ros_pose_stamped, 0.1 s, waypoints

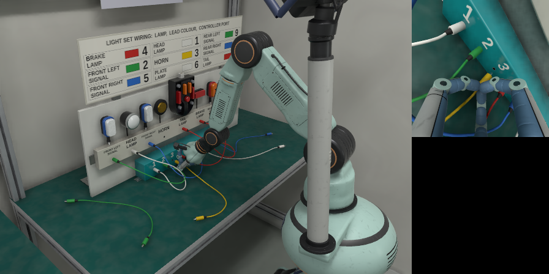R 541 17 33, 68 4 -73, 30 -93 22, 1, tips 0 -9 133, 6 4 129, -8 7 133. Base. Camera -292 937 774, 54 -71 -44, -79 -62 2
pose: {position: {x: 0.5413, y: 0.0170, z: 0.0331}, orientation: {x: 0.913, y: 0.181, z: 0.362, w: 0.048}}
gripper: {position: 0.0015}
thumb: {thumb_x: 0.0000, thumb_y: -0.0087, thumb_z: 0.1328}
index: {index_x: 0.0055, index_y: 0.0036, index_z: 0.1291}
middle: {middle_x: -0.0083, middle_y: 0.0071, middle_z: 0.1330}
base: {forward: 0.0000, left: 0.0000, turn_left: 0.000}

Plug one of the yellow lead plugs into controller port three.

pose: {position: {x: 0.5479, y: 0.0182, z: 0.0333}, orientation: {x: 0.922, y: 0.184, z: 0.336, w: 0.048}}
gripper: {position: 0.0000}
thumb: {thumb_x: 0.0000, thumb_y: -0.0025, thumb_z: 0.1282}
index: {index_x: 0.0020, index_y: 0.0008, index_z: 0.1269}
middle: {middle_x: 0.0001, middle_y: 0.0000, middle_z: 0.1259}
base: {forward: -0.0002, left: 0.0004, turn_left: 0.001}
